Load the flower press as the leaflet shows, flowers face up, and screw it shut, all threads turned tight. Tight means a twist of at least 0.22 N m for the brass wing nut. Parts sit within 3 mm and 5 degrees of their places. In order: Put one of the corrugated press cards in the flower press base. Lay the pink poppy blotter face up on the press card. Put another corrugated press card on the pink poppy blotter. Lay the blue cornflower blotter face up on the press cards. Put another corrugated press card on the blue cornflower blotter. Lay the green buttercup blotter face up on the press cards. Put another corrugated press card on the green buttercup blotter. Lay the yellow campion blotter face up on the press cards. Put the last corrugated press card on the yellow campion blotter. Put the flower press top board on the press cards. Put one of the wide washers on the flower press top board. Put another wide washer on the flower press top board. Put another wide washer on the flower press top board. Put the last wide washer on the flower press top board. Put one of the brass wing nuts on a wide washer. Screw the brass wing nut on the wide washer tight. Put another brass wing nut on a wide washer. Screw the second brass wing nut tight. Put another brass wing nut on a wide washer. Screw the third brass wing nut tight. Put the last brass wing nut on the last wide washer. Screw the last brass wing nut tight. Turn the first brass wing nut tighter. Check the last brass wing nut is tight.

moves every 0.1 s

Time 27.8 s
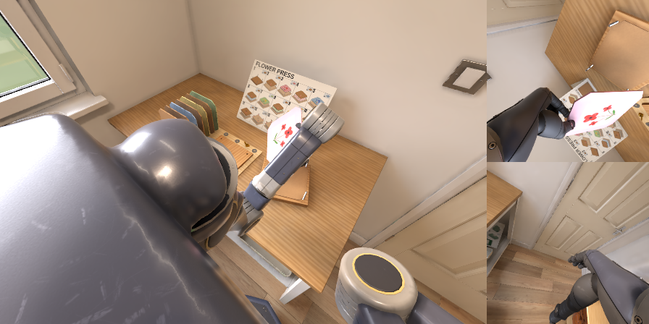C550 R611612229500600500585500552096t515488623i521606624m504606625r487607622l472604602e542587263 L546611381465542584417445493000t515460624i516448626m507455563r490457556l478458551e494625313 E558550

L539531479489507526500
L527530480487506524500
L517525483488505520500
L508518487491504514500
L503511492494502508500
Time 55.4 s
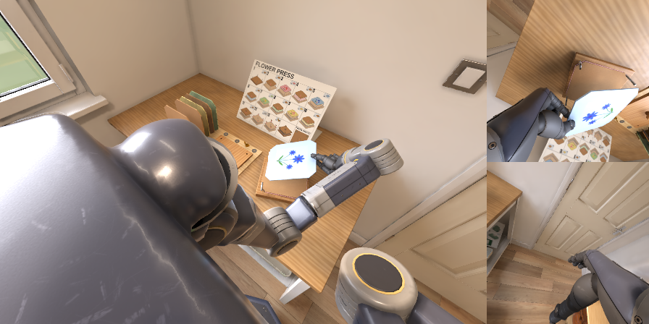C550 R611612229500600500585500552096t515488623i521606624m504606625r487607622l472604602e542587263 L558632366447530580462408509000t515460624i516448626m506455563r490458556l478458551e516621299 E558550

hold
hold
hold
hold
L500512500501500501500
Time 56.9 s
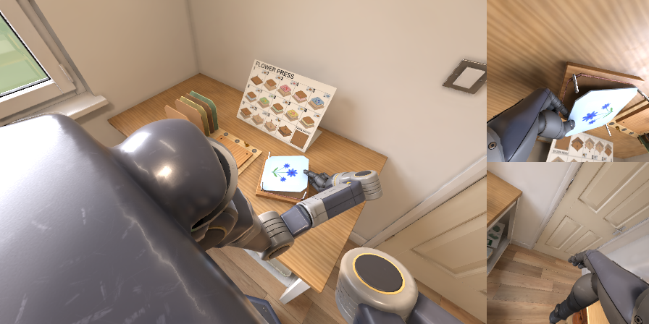C550 R611612229500600500585500552096t515488623i521606624m504606625r487607622l472604602e542587263 L556655367445519581476403506000t515460624i516448626m506455563r490458556l478458551e511624298 E558550

L501510499501500506500
L502509498502500506500
L502508498502500505500t503485495r500499500
L501504499
hold
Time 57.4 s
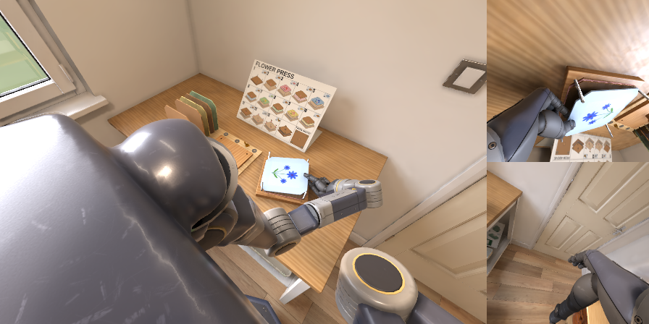C550 R611612229500600500585500552096t515488623i521606624m504606625r487607622l472604602e542587263 L557659367443511582485401503000t516460624i516448626m506455563r490457556l478458551e515621299 E558550

hold
Lt502488496i502511496
Lt501496499i501504499
Lt500501500i500499500
Lt500502500i500498500
Lt500503500i499497500
Lt500504500i499496500
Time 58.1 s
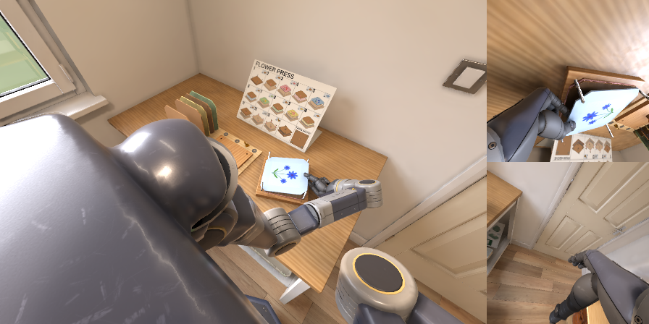C550 R611612229500600500585500552096t515488623i521606624m504606625r487607622l472604602e542587263 L557659367443512582485401504000t516463625i516444626m506455563r490457556l478458551e515622299 E558550

Lt500505500i499494500m500501505r500502504l501502503
Lm500501504r500501504l501503504
Lm500501508r500502507l500501504
Lr500500504l500501502
L501499499m500499504r500500504l500500502
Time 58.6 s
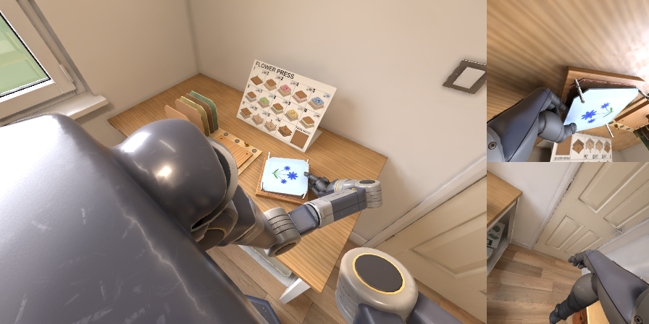C550 R611612229500600500585500552096t515488623i521606624m504606625r487607622l472604602e542587263 L557659367443512582485401504005t516467625i515438626m507457571r490459562l478460555e515622299 E558550

L506499497m500500502r500500502
L512499496t499500500i500501499m500500502r500500502l501500502
L514499495r500500502
L512499496m500500502l501500502
L506499498r500501501
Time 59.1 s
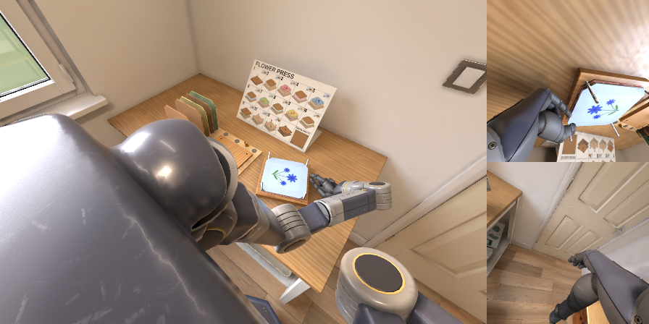C550 R611612229500600500585500552096t515488623i521606624m504606625r487607622l472604602e542587263 L563659365443512582485401503004t515467625i516440625m507457574r490459565l479460558e520618300 E558550

L501499499r500501501l500500502
hold
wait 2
L502486499
L504470498
L504455499501498498500
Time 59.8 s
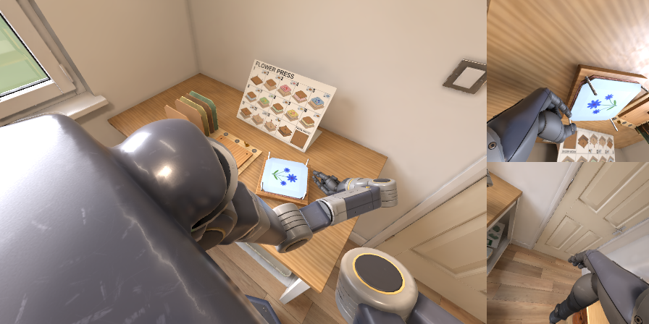C550 R611612229500600500585500552096t515488623i521606624m504606625r487607622l472604602e542587263 L564653365444512582484401504004t515467625i516439625m507457574r490460566l478460560e521617300 E558550

L498447502502496495500
L479451511504492488500
L459462520506488482500
L448470525506487481500e477514501
L445475526506488483500
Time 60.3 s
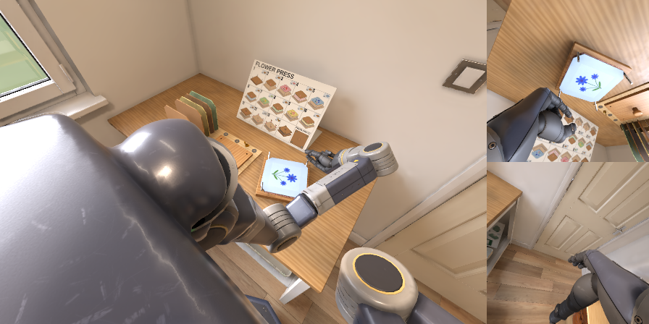C550 R611612229500600500585500552096t515488623i521606624m504606625r487607622l472604602e542587263 L550630372435522573461408493004t515467625i516439625m507457574r490460566l478460560e514621301 E558550

L444478526506489485500
L444481526505490487500
L444483526505490487500
L443484526505490487500
L443486527505491488500
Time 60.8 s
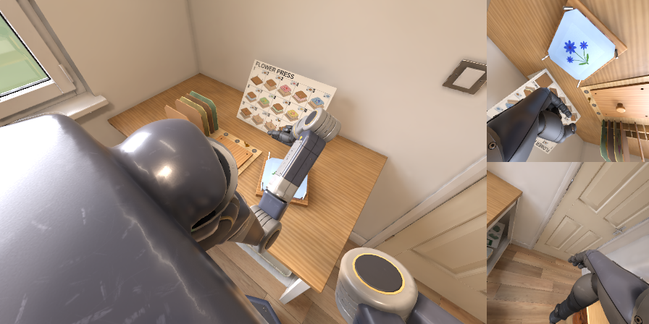C550 R611612229500600500585500552096t515488623i521606624m504606625r487607622l472604602e542587263 L519621387430534562440424475004t515467625i516439625m507457574r490460566l478460560e504626303 E558550

L443487527505492488500
L443489526505492488500
L442490526504492488500
L442490526504492488500
L443491526505491487500
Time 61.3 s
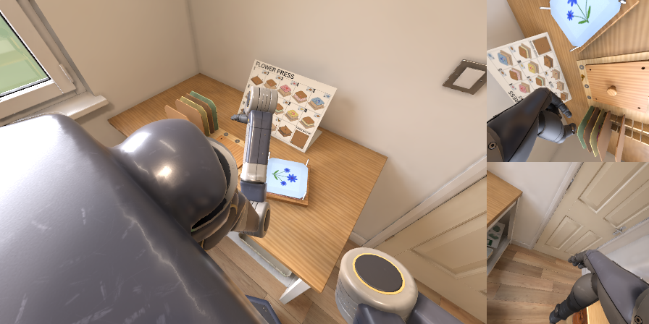C550 R611612229500600500585500552096t515488623i521606624m504606625r487607622l472604602e542587263 L487615402430547554430442459004t515467625i516439625m507457574r490460566l478460560e500624311 E558550

L442494526505491487500
L442495526505491487500e495487528
L442497526505491487500e493484530
L442499526505491486500e488483531
L442501525505490485500e483481531
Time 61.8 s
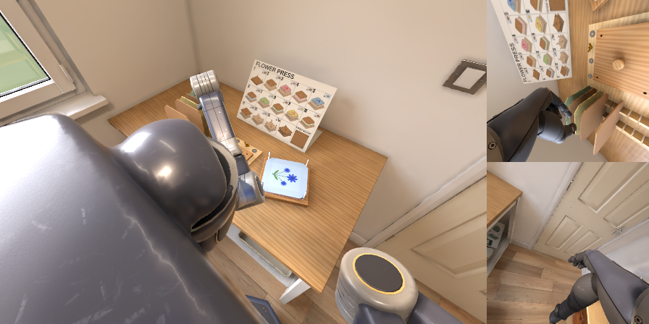C550 R611612229500600500585500552096t515488623i521606624m504606625r487607622l472604602e542587263 L455614418435560546426466442004t515467625i516439625m507457574r490460566l478460560e495617327 E558550

L443503525506489484500e480480530
L446507524507489483500e478481526
L452511521507489483500e478482522
L464512515505490485500
L477510509504492489500
